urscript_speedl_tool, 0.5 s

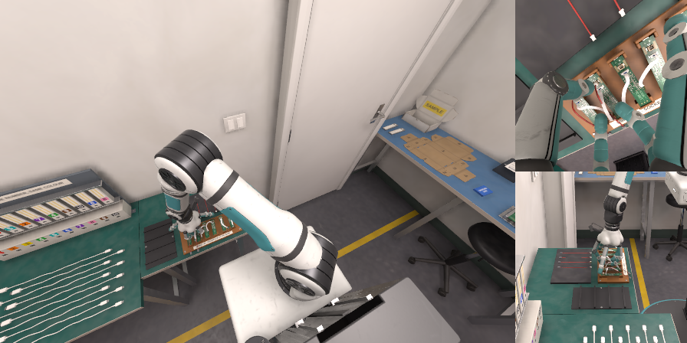R -311 870 349, -4 99 9, 41 10 -91, 38, tips 0 -27 146, 100 -32 139, 16 22 146, -16 22 145, -105 -34 136. Base. Camera 1731, 0 77 63, 100 0 0

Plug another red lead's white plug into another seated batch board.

speedl(in_tool([0.000, -0.002, -0.003, 0.00, 0.00, 0.00]), a=5)
rq_move(183)
set_thumb([0.000, 0.000, 0.000])
set_index([0.003, 0.000, -0.002])
set_middle([0.000, 0.000, 0.000])
set_ring([0.000, 0.000, 0.000])
set_little([-0.002, -0.002, -0.001])
set_base([0.000, 0.000, 0.000])
